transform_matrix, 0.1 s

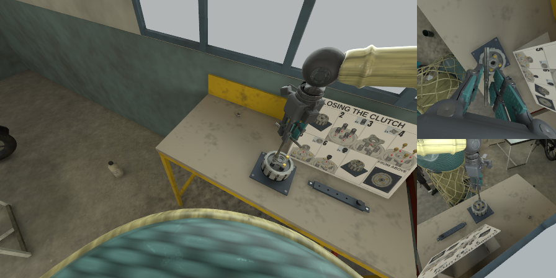R 554 -193 282, 0 0 -100, 35 -94 0, 24. Base. Camera 126 11 728, 63 10 -77, 15 -99 0
matrix: 0.935 0.354 0.002 0.554 0.354 -0.935 -0.004 -0.193 0.000 0.004 -1.000 0.282; gripper: 0.024
base: 0.000 0.000 0.000

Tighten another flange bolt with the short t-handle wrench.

matrix: 0.996 -0.092 0.008 0.554 -0.092 -0.996 -0.004 -0.192 0.009 0.004 -1.000 0.283; gripper: 0.000
